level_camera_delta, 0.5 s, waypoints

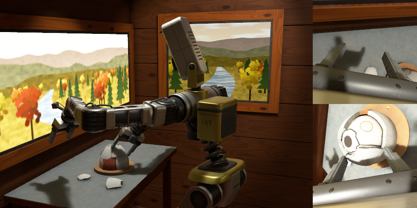R -177 526 1619, -59 79 14, 78 53 33, 82. L -440 435 1513, -44 82 36, 64 0 77, 83. Base. Camera 631, 0 18 98, 100 1 0

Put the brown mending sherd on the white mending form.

R500501501500500500514 L500500500 B500500500
